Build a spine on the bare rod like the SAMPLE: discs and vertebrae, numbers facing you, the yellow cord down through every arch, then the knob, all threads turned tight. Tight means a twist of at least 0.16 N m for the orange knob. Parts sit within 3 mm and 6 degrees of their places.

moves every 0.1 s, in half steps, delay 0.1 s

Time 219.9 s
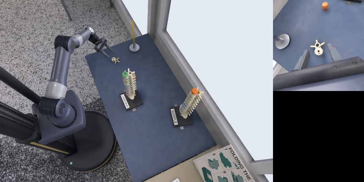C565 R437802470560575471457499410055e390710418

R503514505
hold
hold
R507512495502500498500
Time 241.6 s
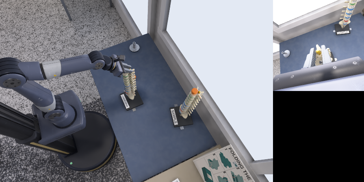C565 R486717380563574523534500406019e376646333

R509482570493466517536
R510514591488456524500
R505544594484450524500
R502564589484450522500
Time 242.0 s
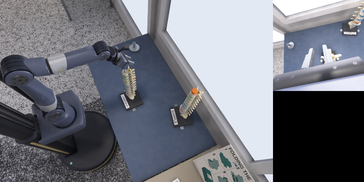C565 R487714393549582530553500415031e384646338

R497576579483450519500
R493584568481452517500
R490588559481454515500
R489592553482454513500
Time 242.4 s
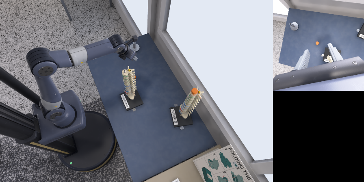C565 R486730411524592532580499440055e403652350

R489596545480454511500
R490598537481454507500
R491600531481454505500
R494604525483450503500
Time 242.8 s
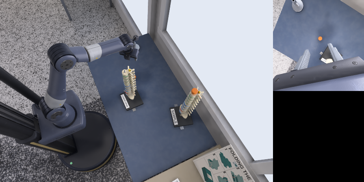C565 R484751421507597523596500471055e416661362

R497604518484448501500
R501604508484448499500
R501606504486446498500
R506606499488446496500
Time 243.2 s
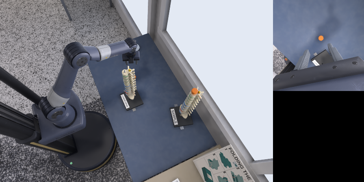C565 R483774426499599510600500510055e426674374

R509602495490446496500
R507592495492454497500
R505576495495464495500
R503554494497476495500
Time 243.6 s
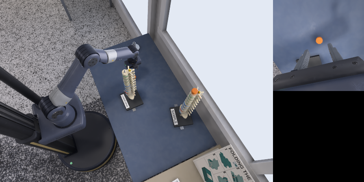C565 R485797426498600502588501547055e434687381

R501536496498488498500
R500516498
hold
R498498498
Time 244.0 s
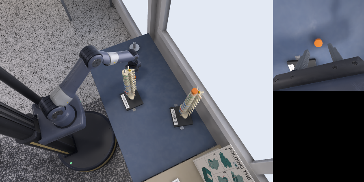C565 R485806425500600500582500557055e436692383

hold
hold
hold
R499496496
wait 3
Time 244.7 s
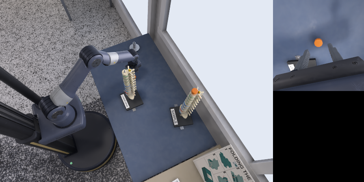C565 R485806425500600500582500557055e436692383

R498512498
R498526498
R498540498
R498546498
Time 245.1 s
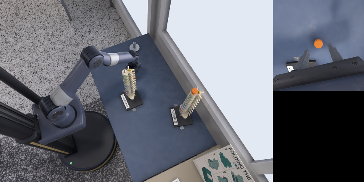C565 R485810425500600500582500557055e436694384

R498544498
R500536500
R500526500
R498516498
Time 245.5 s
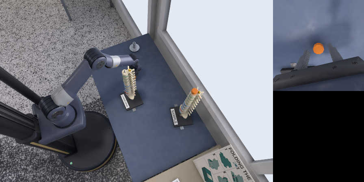C565 R485819425500600500582500557055e439700386

R498508498
hold
hold
R498498498500500500460
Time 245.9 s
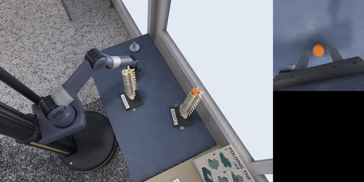C565 R485821425500600500582500557055e439702386

R498498498500500500460
R498498498500500500460
R500498498500500500460
R500498498500500500464
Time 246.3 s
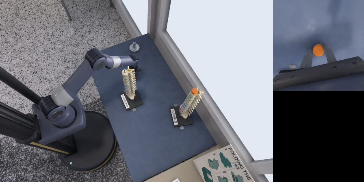C565 R485821425500600500582500557032e439702386

hold
hold
hold
R498478498
R498456498500498500500
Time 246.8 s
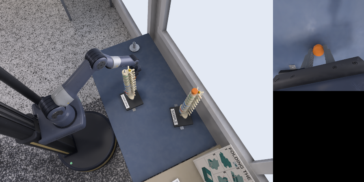C565 R485820425500600500582500557030e439702386

R499428496500494500500
R497406491500492500500
R496394489500490500500
R496392487498488500500
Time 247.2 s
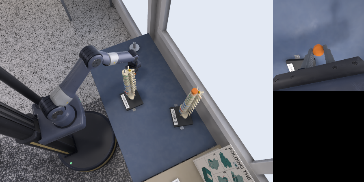C565 R485804424500600500580500560030e436692383

R494390485498488500500
R494390485498488500500
R495390483498486500500
R493392481498486500500
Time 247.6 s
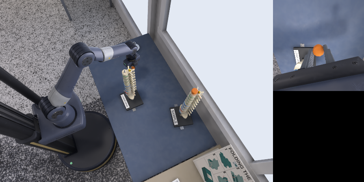C565 R484780421501600499574500567030e429678377

R492392476500488500500
R492394474500488500500
R490394472500488500500
R487394468500490500500
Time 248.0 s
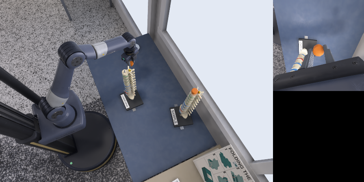C565 R483757417501600499567500574030e421668369

R486398463500490500500
R486400459500490500500
R487402453500490502500
R488404447500492502500
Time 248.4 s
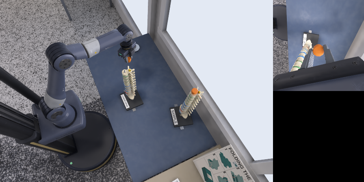C565 R480735409502600499561500579030e413659361

R487408441500492502500
R489414433500492502500
R490420425500490500500
R491428419500490500500
